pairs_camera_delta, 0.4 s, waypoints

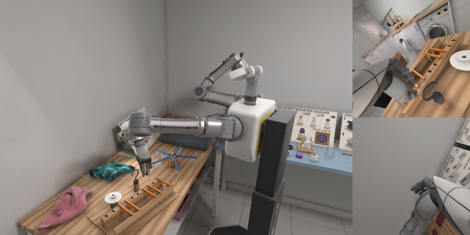R 419 -426 1763, -57 -37 73, 73 19 66, 104, tips 9 -10 133, 25 112 135, 7 113 135, -11 113 131. L -186 314 1272, 4 95 32, -51 -25 82, 15, tips 16 -35 134, 25 -66 136, 7 -66 135, -11 -44 71. Base. Camera 893, 0 -93 -36

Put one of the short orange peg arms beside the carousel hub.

R: position x=+0 y=+0 z=-1 thumb thumb_x=+0 thumb_y=+0 thumb_z=+0 index index_x=+0 index_y=+0 index_z=+0 | L: position x=-40 y=+45 z=-115 rotation rx=-0.7 ry=+37.6 rz=+15.3 grip=+1 thumb thumb_x=+1 thumb_y=+0 thumb_z=+0 ring ring_x=+0 ring_y=+0 ring_z=-1 | base forward=+0 left=+0 turn_left=+0.0
